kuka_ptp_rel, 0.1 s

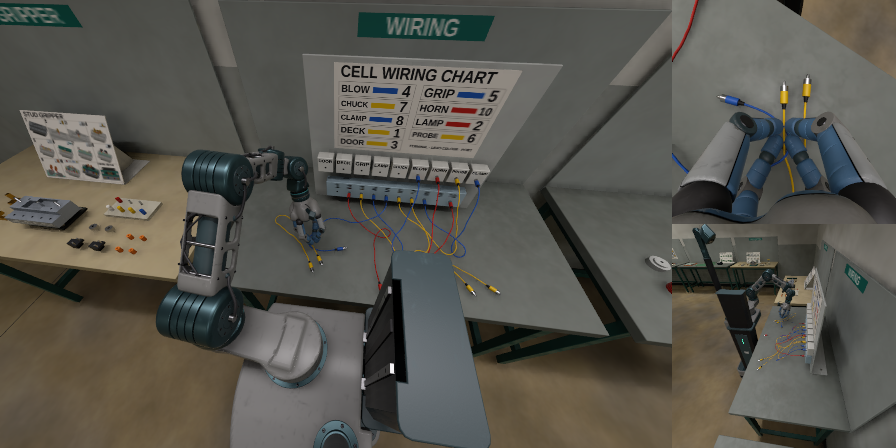R joints 6 88 41 88 35 65 -113, 90 -360 70, -21 33 -92, 95 -16 -28, 10, tips 0 -14 158, 15 0 158, 0 14 157, -15 0 157. Torso joints 591. Base. Head -83 52. Camera -51 88 736, 7 -62 -78, -99 -12 0

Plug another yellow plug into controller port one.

PTP_REL {A1 2.10, A2 -2.79, A3 1.49, A4 1.22, A5 4.37, A6 -0.40, A7 -2.29}
GRIP(18.4)
SET_thumb({thumb_x 0.0, thumb_y -6.0, thumb_z 0.0})
SET_index({index_x 5.9, index_y 0.0, index_z 0.5})
SET_middle({middle_x 0.0, middle_y 5.7, middle_z -0.1})
SET_ring({ring_x -5.7, ring_y 0.0, ring_z -0.1})
